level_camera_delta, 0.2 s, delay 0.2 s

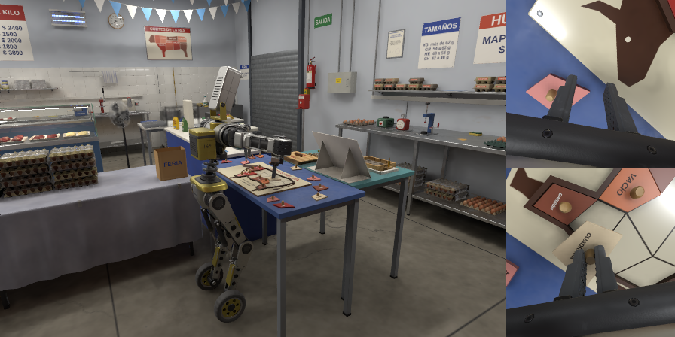R 109 546 1755, -13 99 2, 18 0 98, 12. L -53 557 2289, 4 100 -3, -51 0 -86, 34. Base. Camera 629, -1 27 96, 100 2 0

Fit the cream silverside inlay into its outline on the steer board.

R485532522501506500488 L484519571504502504500 B500500500
